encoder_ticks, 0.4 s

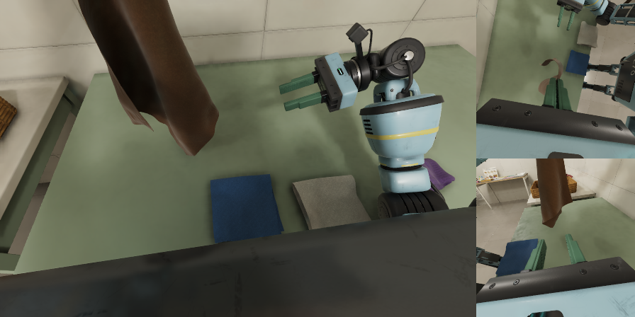R joints 59 23 -1 101 -84 95 125, 512 -165 987, 4 94 -33, 99 -1 11, 39. L joints 132 22 -54 73 107 -112 -26, 520 103 1239, 0 -41 -91, -100 0 0, 2. Torso joints 392. Base. Head -8 58. Camera 188 -10 1281, 52 -7 -85, -14 -99 0
2724,2305,2032,3194,1091,3132,3465,39,3553,2302,1431,2875,3263,774,1752,2,392,0,0,2048,1957,2709

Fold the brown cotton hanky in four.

2723,2305,2032,3193,1091,3132,3465,39,3553,2302,1431,2875,3264,774,1751,0,392,0,0,2048,1958,2708
